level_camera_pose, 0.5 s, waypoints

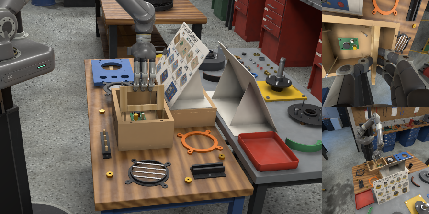R -43 673 1447, 1 94 -33, 20 -32 -93, 6, tips 0 -18 175, 30 12 178, 0 11 178, -30 11 178. Base. Camera 1694, 2 47 88, 100 -5 0
R489668612501594467520468407006t500500500i500500500m500500500r500500500 B500500500

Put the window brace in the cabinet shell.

R490669606498599486521487403000t500523490i500489496m500489496r500485493
